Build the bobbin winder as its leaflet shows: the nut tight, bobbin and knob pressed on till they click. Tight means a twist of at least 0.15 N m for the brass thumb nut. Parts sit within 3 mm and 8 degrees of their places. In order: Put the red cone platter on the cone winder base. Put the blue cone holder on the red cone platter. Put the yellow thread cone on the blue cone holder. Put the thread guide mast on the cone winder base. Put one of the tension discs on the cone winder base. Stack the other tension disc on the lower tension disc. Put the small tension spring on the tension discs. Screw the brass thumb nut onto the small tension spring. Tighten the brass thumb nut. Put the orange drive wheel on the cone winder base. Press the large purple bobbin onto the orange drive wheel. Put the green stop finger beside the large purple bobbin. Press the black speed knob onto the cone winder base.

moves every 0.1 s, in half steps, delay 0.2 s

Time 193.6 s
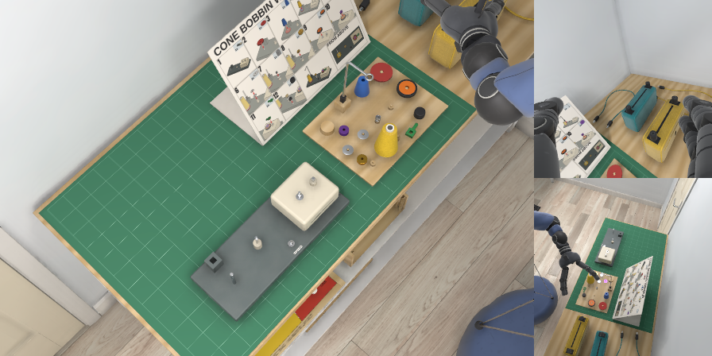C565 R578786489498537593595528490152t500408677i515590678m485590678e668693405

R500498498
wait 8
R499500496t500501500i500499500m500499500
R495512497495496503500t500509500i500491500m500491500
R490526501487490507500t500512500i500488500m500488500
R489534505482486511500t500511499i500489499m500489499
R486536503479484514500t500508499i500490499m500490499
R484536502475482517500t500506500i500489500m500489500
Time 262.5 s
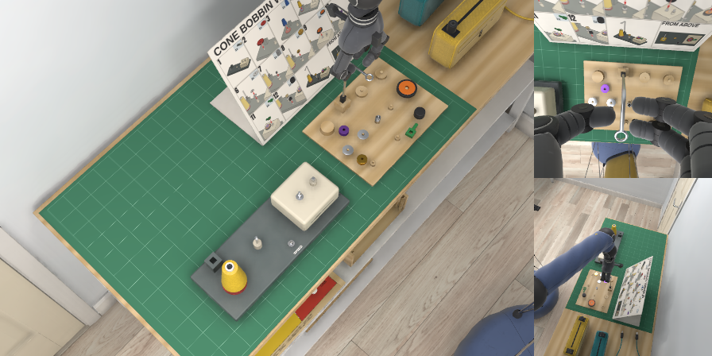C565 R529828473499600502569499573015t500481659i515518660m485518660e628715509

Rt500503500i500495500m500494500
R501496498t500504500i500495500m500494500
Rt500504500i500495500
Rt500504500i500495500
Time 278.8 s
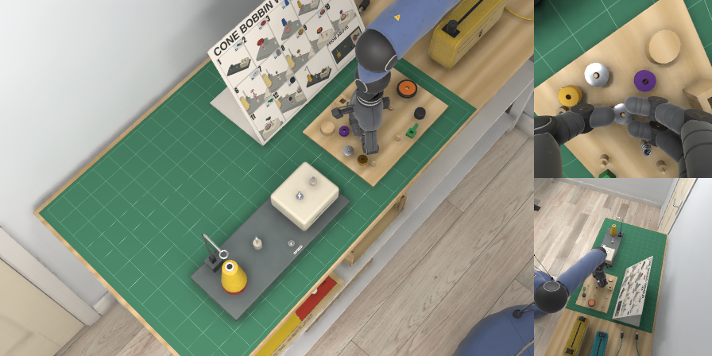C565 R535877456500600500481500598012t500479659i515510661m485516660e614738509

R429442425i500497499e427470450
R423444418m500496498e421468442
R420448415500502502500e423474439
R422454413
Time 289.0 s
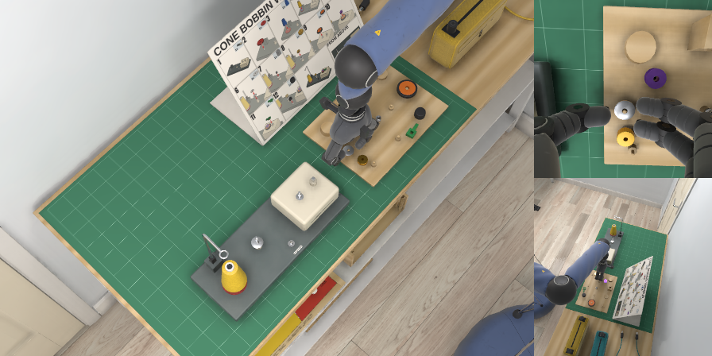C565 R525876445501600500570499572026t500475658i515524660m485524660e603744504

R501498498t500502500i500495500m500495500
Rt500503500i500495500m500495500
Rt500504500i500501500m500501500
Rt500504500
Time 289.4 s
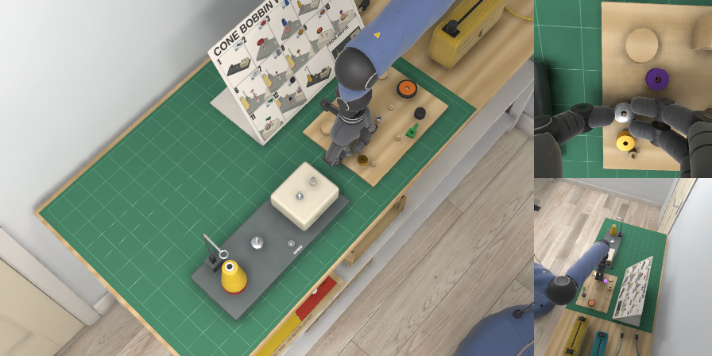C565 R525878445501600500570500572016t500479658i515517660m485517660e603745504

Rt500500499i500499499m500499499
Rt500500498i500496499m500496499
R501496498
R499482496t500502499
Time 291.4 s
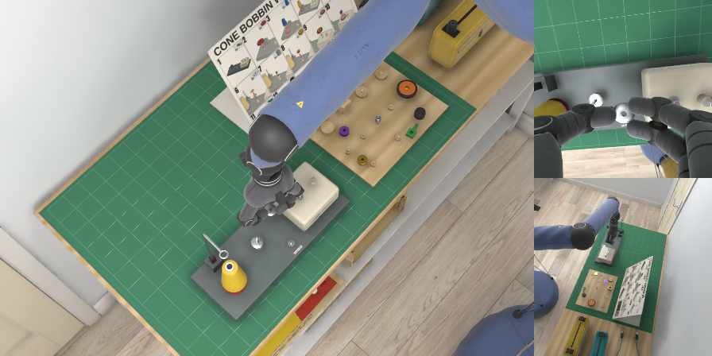C565 R476852394498600499580502560012t500480658i515515660m485515660e561731457

R491532482
R499518496
R504506499
hold
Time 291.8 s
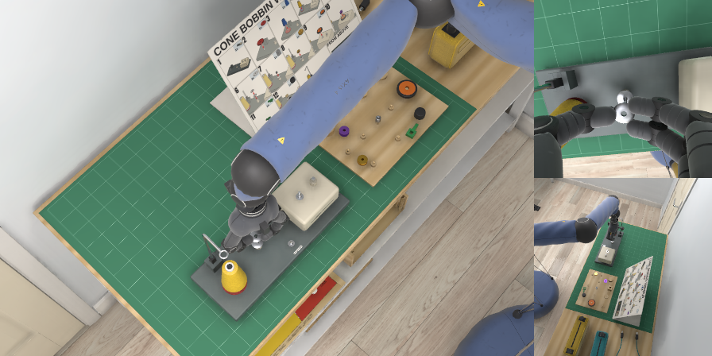C565 R470860384497600500581503558012t500480658i515515660m485515660e554737447

hold
hold
R500502500500500498500
R500504502501500496500
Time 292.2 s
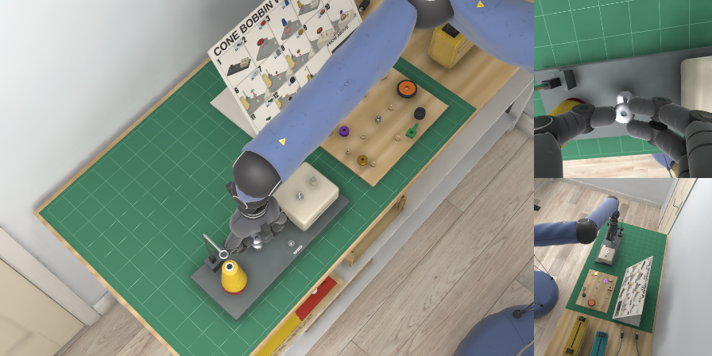C565 R470861384497600499581503559012t500480658i515515660m485515660e554738447

R501506504503500495500
R500504502
R502502500
R501500498
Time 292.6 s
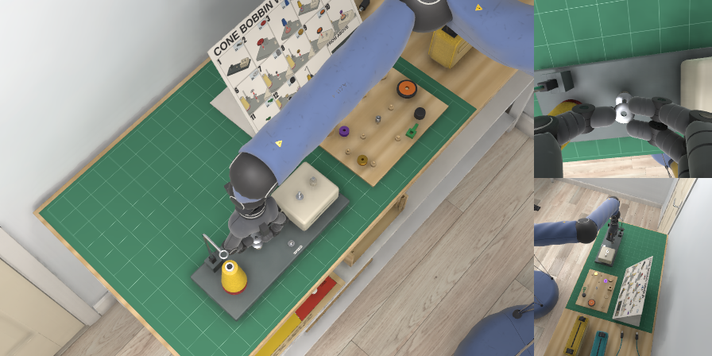C565 R470862384499600500581501559012t500480658i515515660m485515660e553739445

R501502498
R501506498
R501508498
R501508498
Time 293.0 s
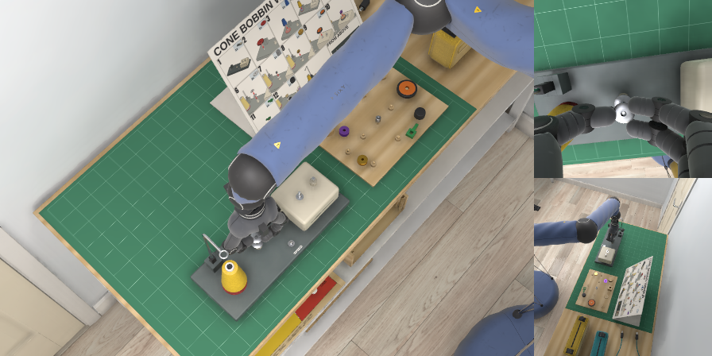C565 R470863385499600500581500559012t500480659i515515660m485515660e553739445

R501508498
R503508495e496506493
R503508495
R501506498
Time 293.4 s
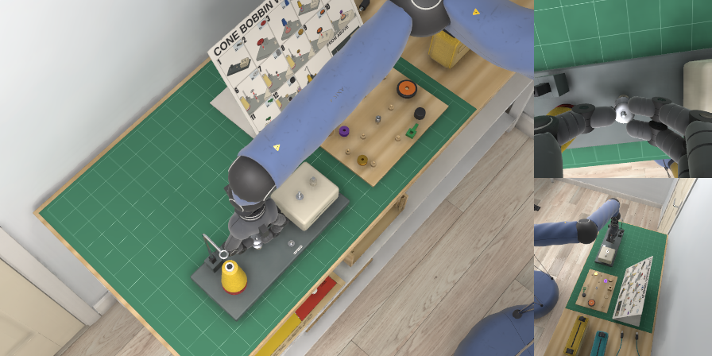C565 R470866385499600500581500559012t500480659i515515660m485515660e553741445

R501508498
R501508498
R501508498
R501508498
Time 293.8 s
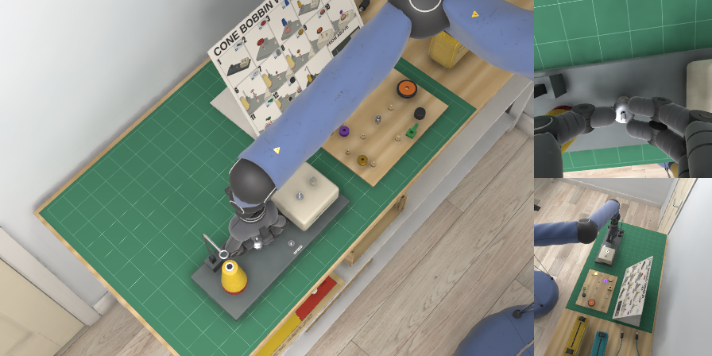C565 R470868385499600500581500559012t500480659i515515660m485515660e552741444

R501508498
R501508498
R501506498
hold
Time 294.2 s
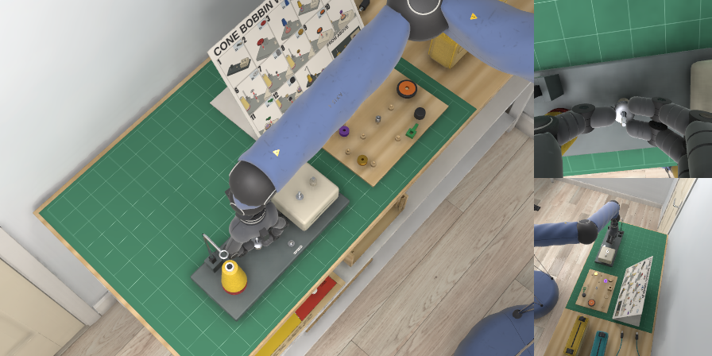C565 R470870385499600500581500559012t500480659i515515660m485515660e552743444

hold
R503500497500502498500t500502500i500498500m500498500
R503498497t500501500i500499500m500499500
Rt500499500i500502500m500501500
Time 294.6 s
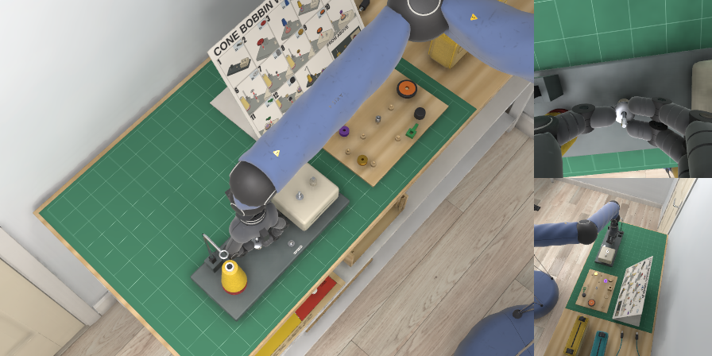C565 R470870385499600500581501559012t500481658i515515660m485515660e552743444

R503498497t500497500i500503500m500503500
Rt500495500i500505500m500505500
R501496498t500494500i500507500m500507500
Rt500497500
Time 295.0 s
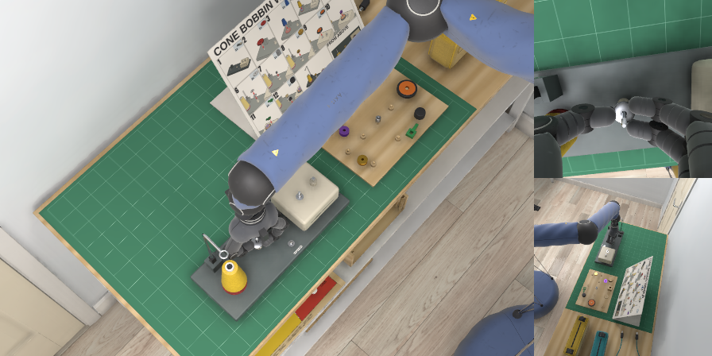C565 R470870385500600500582500558014t500479658i515516660m485516660e552743444

hold
R502494500
R502476500i500501500
R504454501501500504500t500502500i500499500m500499500
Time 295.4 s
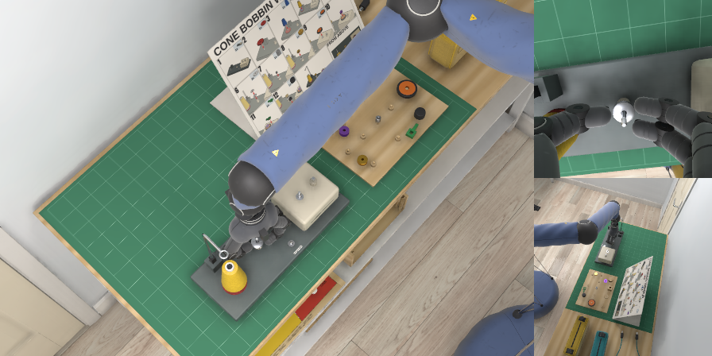C565 R470870384500600500582500558026t500475658i515523660m485523660e552743444

R523436517502502514500
R546430536501502529500
R560438551502504541500
R565454553504504548500
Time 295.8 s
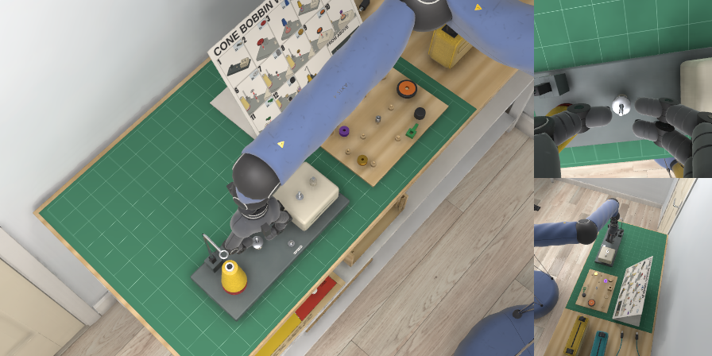C565 R471862386496600501582503557024t500476658i515522660m485523660e555738449

R565466553505504552500e591486613
R565472553506506556500e589482597
R572478556509506558500e584494586
R578486565510508555500e581518583
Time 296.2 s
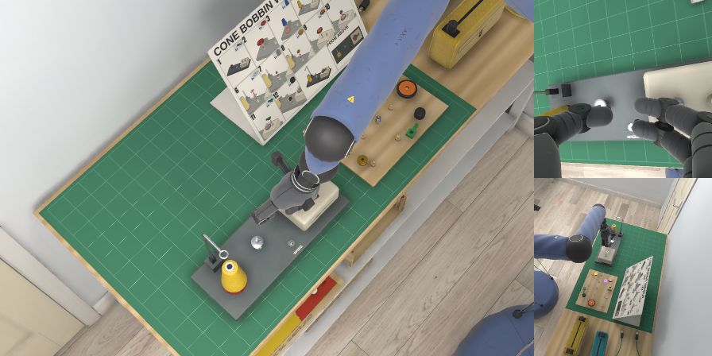C565 R483852398462592504578529556023t500477658i515522660m485522660e574731475

R581494576510510547500e580538581
R580504587509512529500e581536574
R580512593509512510500e581526566
R576512596506512499500e584516561
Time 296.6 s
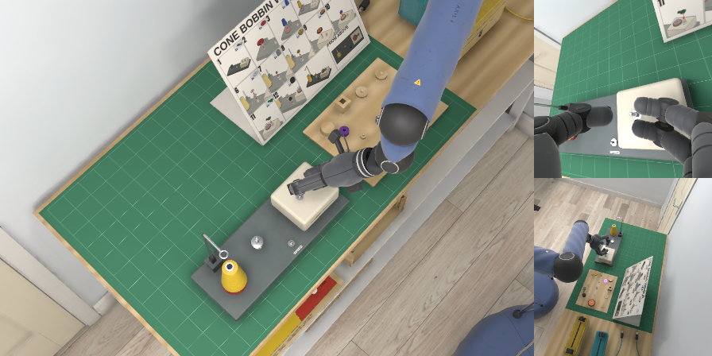C565 R499848413430570513564554555023t500477658i515522660m485522660e592732493

R576510596503514489500e591504557
R574508597496512470500
R571510593490512451500e594488546
R567514586483510440500e579488534
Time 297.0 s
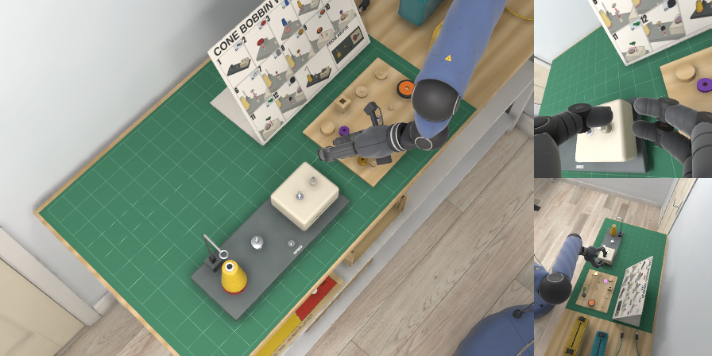C565 R516851434430568522568553551023t500477658i515522660m485522660e610734506

R564522581479510435500e557488522
R561532577477508436500e536496513
R559538570476508440500e521508511
R552544557480506454500e508522508
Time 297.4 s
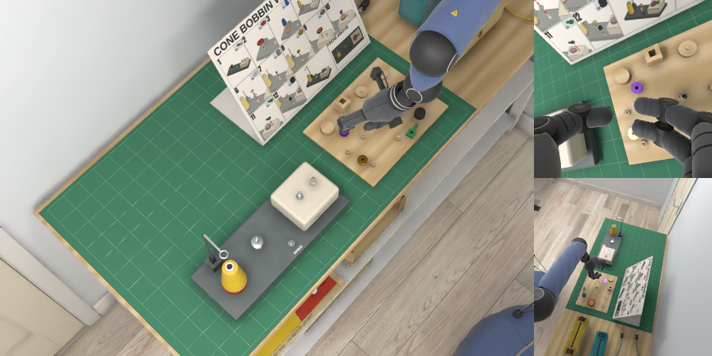C565 R531855453463591516587528541023t500477658i515522660m485522660e627732514

R540546542483504467500e499524504
R522540523491502480500
R508528508
R502514500499500496500
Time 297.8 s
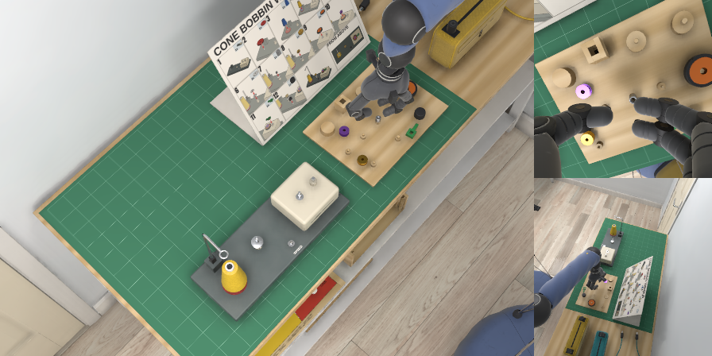C565 R543865465495600502594504535023t500477658i515522660m485522660e631735516

hold
hold
R501498498
R501508496
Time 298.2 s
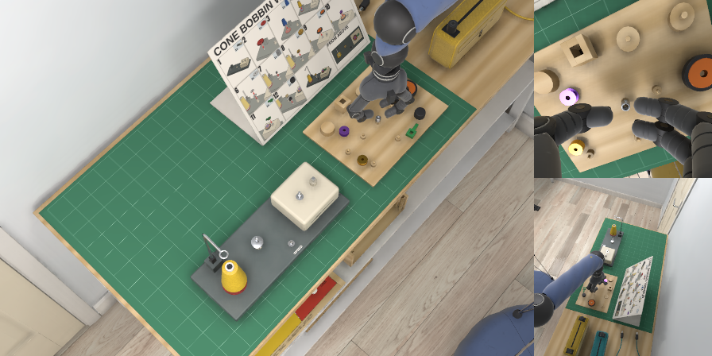C565 R544869467500600500594500534023t500477658i515522660m485522660e629737516

R499518496502502500500
R499524496
R501526498
R501522498e506532507
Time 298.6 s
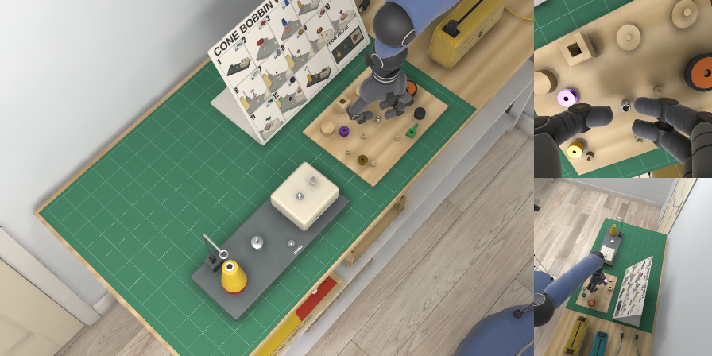C565 R544872466500600500594500534023t500477658i515522660m485522660e628738515

R501512498500500502500e508532506
R504506499
hold
hold
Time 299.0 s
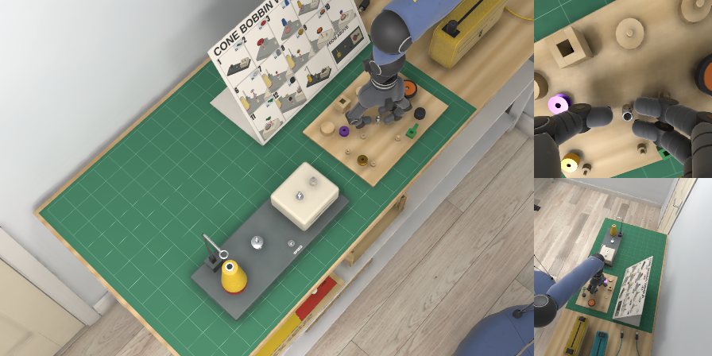C565 R544877466500600501594500533023t500477658i515522660m485522660e627743516

R499496496t500503500i500496500m500496500
Rt500504500i500495500m500495500
Rt500504500i500495500m500495500
Rt500503500i500495500m500495500
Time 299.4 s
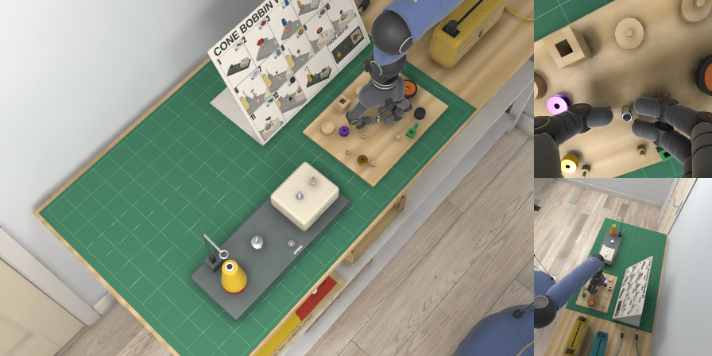C565 R544877466500600501594500534022t500477658i515521660m485521660e627743516

Rt500503500i500495500m500495500
Rt500503500i500495500m500495500
Rt500504500i500495500m500495500
Rt500504500i500495500m500495500
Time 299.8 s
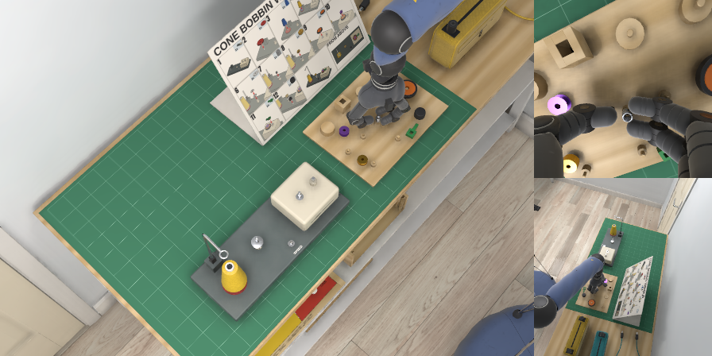C565 R544877466500600501594500534011t500482658i515515660m485515660e627743516

Rt500504500i500495500m500495500
Rt500504500m500496500
Rt500500499i500499499m500499499
Rt500501498i500499498m500499498
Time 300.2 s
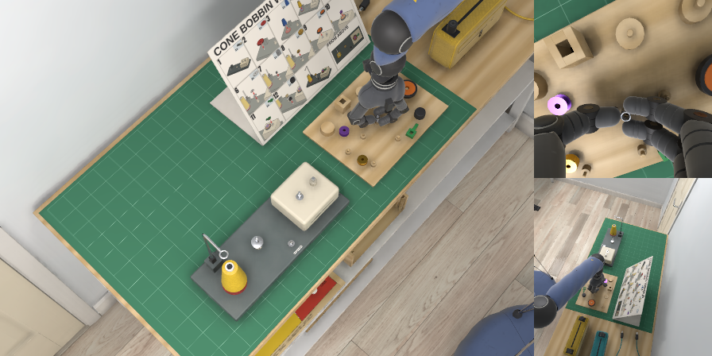C565 R544877466500600501594500534001t500486659i515509660m485509660e627743516

hold
Rt500503499i500497499m500498499
hold
hold
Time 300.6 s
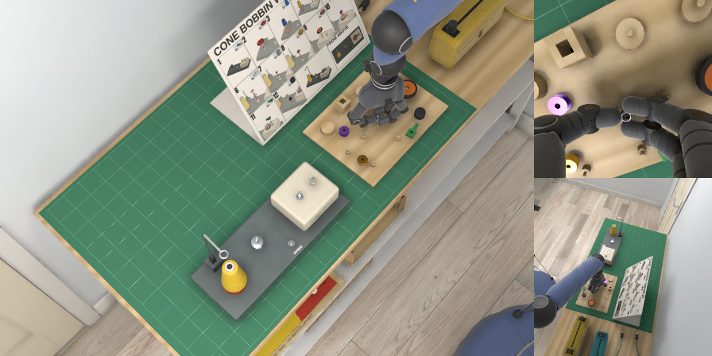C565 R544877466500600501594500534000t500487658i515508659m485508659e627743516

Ri500498499
R501494498t500501500
R499476496
R493458489
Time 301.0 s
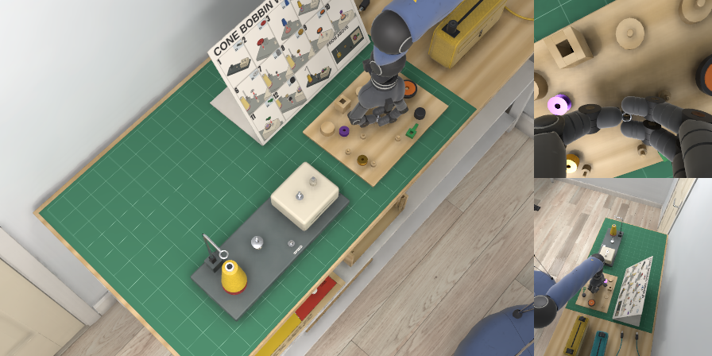C565 R544877466500600501594500534000t500487658i515508660m485508659e627743516

R471446468
R447444445
R426444428500500502500e423466458
R418446420501500504500
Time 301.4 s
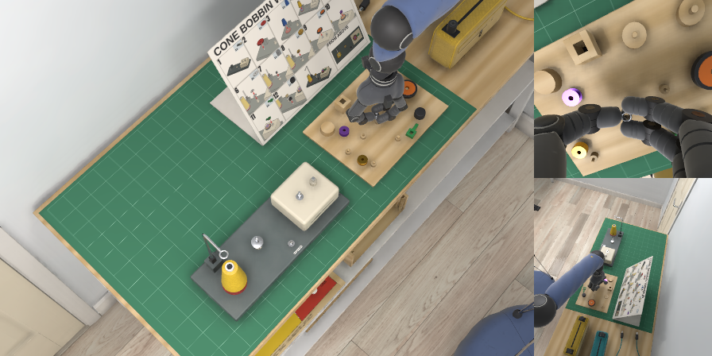C565 R541870464499600500594501534000t500487658i515508660m485508659e626740515

R417450416501500504500
R419458416501500504500
R418464412501500504500
R417470410501500506500e415486435
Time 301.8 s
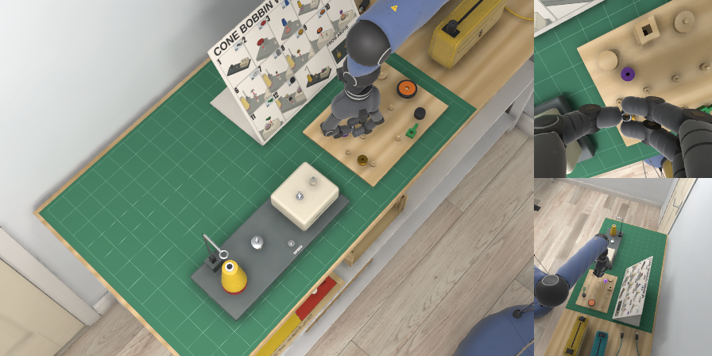C565 R524859448497600501594502533000t500487658i515508660m485508659e608733504

R416476406501500506500e416486431
R418480405501500506500e418496428
R421488402501500506500e422504427
R423494402e422506421
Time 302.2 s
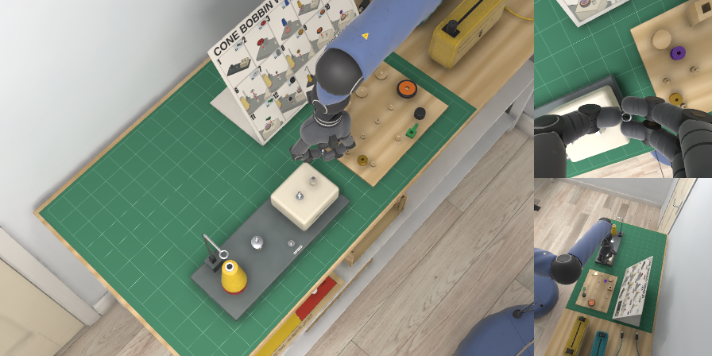C565 R505853429495600502594504533000t500487658i515508660m485508659e590729490

R423502402501500504500t500502499e423512416
R423508400501500506500e427518416
R426514403e430522413
R429514409499500504500e437524415
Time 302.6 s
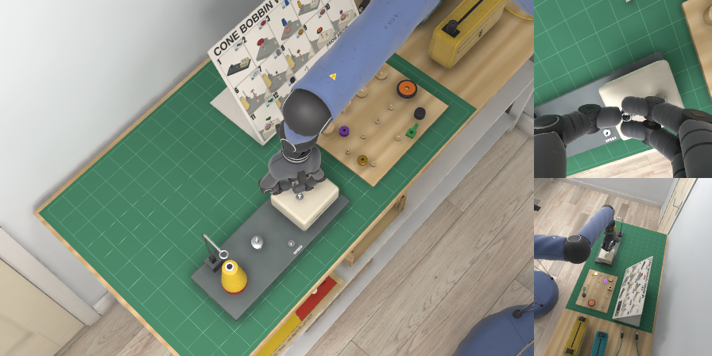C565 R488852408492600503594506533000t500487658i515508660m485508659e572729472

R441516422t500503499m500498499
R456520439
R472520464
R490520484
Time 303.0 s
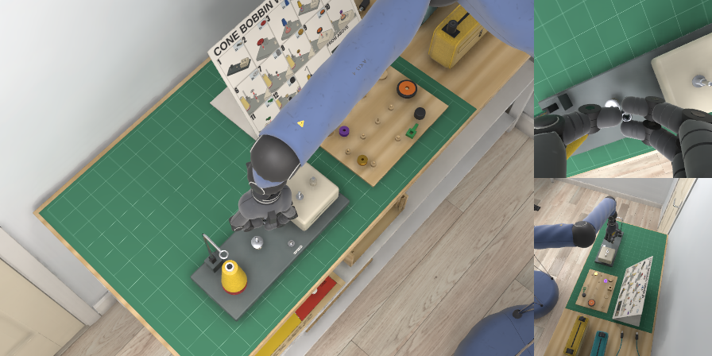C565 R473856389491600503594508533000t500487658i515508660m485508659e558733453

R499512496m500498500
Rt500501500
hold
Rt500501499
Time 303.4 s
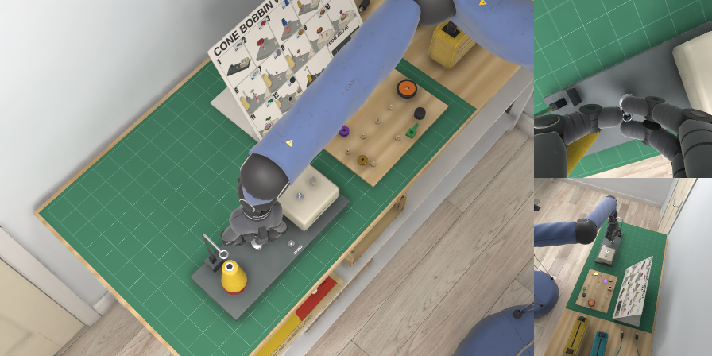C565 R469860384490599503594508533000t500488658i515508660m485508660e555737448

R501498498500500502500
R502500500497500505500
R502502500495500505500
R502502500
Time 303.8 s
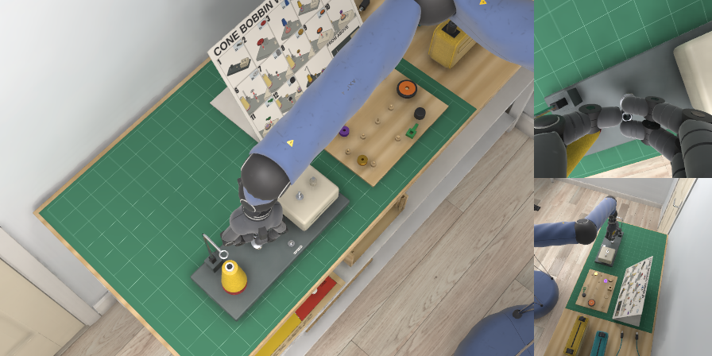C565 R469860384489599503594509533000t500488658i515508660m485507660e555737448

R500502498
R500504498
R501504498
R501504498
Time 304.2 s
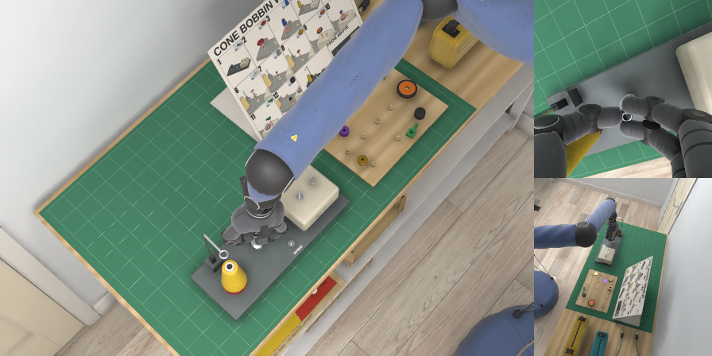C565 R469861384487599501594512533000t500488658i515508660m485507660e556738451

R501506498
R501510498
R501510498
R501508498
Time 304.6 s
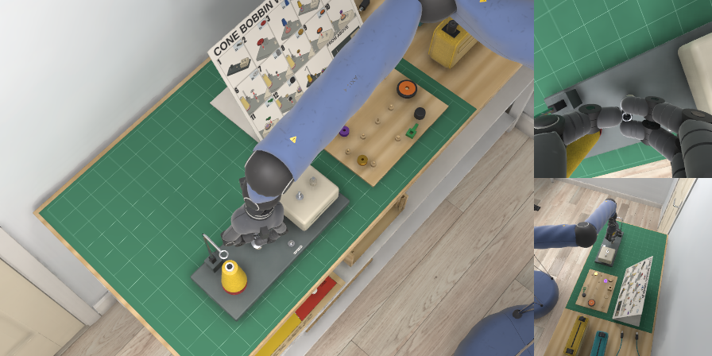C565 R468863384487599501594512533000t500488658i515508660m485507660e556739451

R501508498
R503508497
R501508498
R501508498
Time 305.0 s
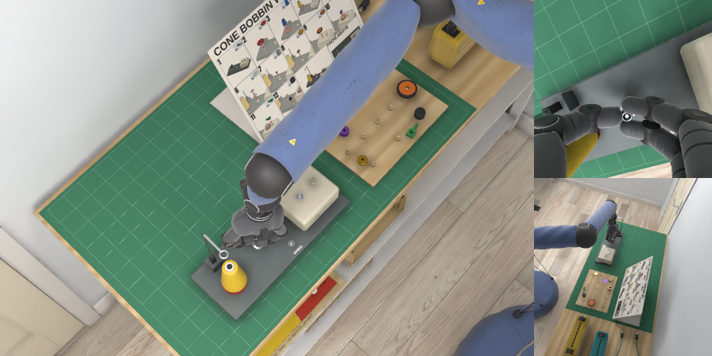C565 R468865384487599501594512533000t500488658i515507660m485507660e556741451

R501508498
R501508498
R501506498
hold
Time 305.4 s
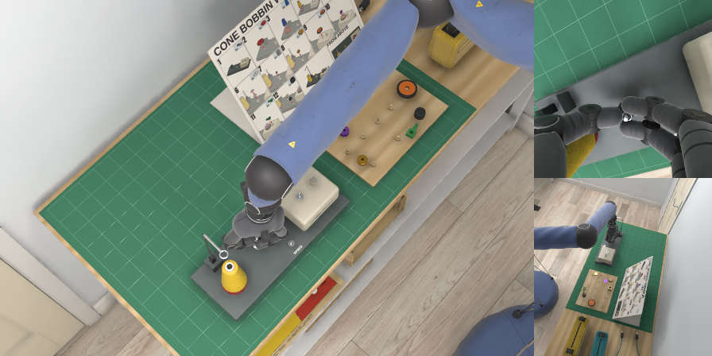C565 R469868384487599501594512533000t500488658i515507660m485507660e555742451

Rt500502499
hold
Rt500503499i500498500
Rm500499499
Rt500500499i500502500m500502500
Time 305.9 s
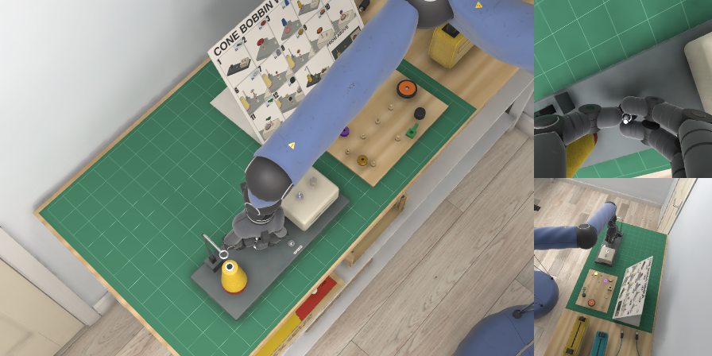C565 R468868384487599501594512533000t500487658i515507659m485507660e555743451

R501498498500502500500t500495500i500508500m500508500
R501496498t500492501i500512501m500512501
Rt500493501i500511501m500511501
Ri500508501m500508501
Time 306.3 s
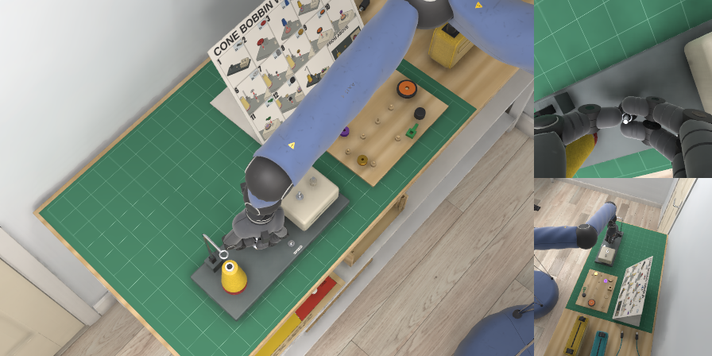C565 R468868384487599501594512533000t500486658i515509659m485509659e555743451

Ri500503500m500503500
R501496498
Ri500499500m500499500
R501494498
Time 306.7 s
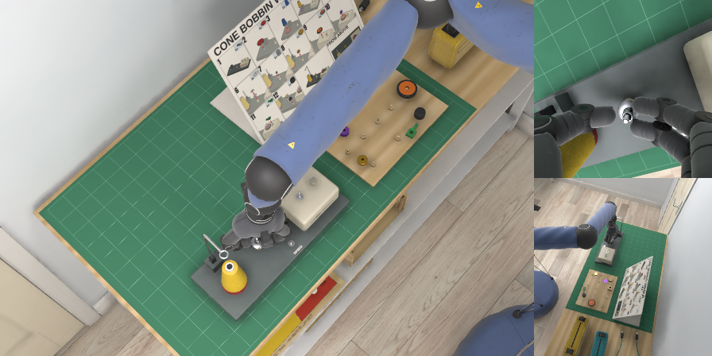C565 R468868384487599501594512532019t500479659i515520660m485520660e555743451

R501476498
R506454500501498504500t500496500i500504500m500504500
R528436513502492516500t500493500i500507500m500507500e538458552
R550432526504486532500e564454589
R567442537508482547500e584460611
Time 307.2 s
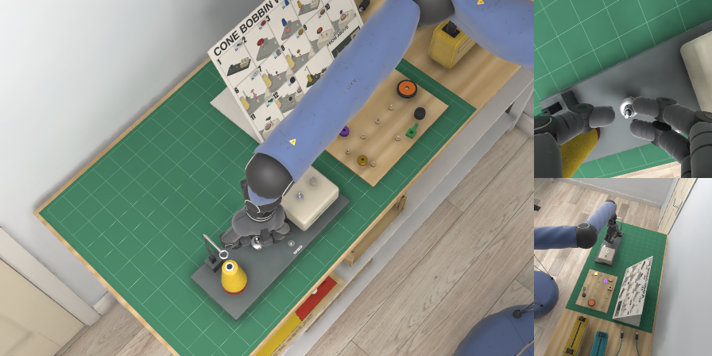C565 R469864385486599501594513533020t500478659i515520660m485520660e556740452

R574458541512478555500
R577470542519476557500
R577476544525476556500
R584486555534474543500e568508571
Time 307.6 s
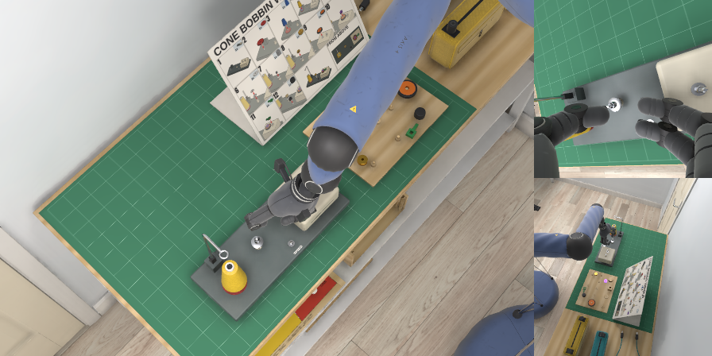C565 R481852393456590503580538546032t500472659i515527660m485526660e573731473

R592496569541472531500e568506565
R592510578545472513500
R589522582546472494500
R579524577538470472500e572508556
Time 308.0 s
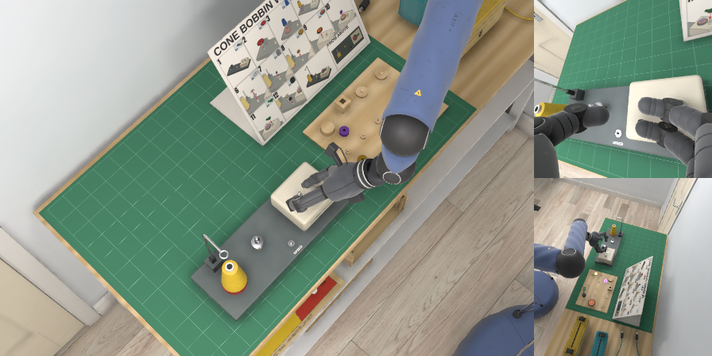C565 R498848405428569509554547570032t500472659i515527660m485526660e588730489

R571524568528472449500e568498549
R563524562517474438500e553480530
R553526553507476432500e533474514
R547532548499478432500e516482504
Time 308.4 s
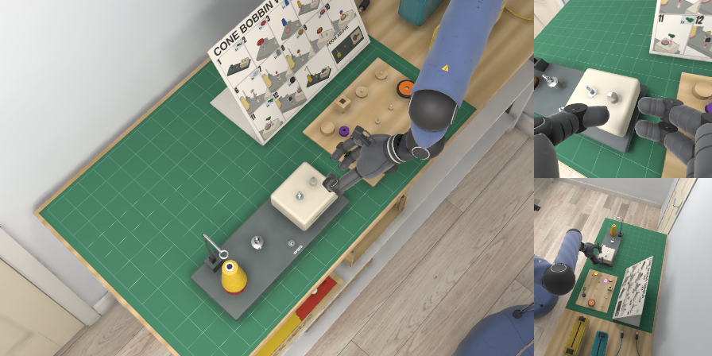C565 R516853422438577513540517590032t500472659i515527660m485526660e602731500

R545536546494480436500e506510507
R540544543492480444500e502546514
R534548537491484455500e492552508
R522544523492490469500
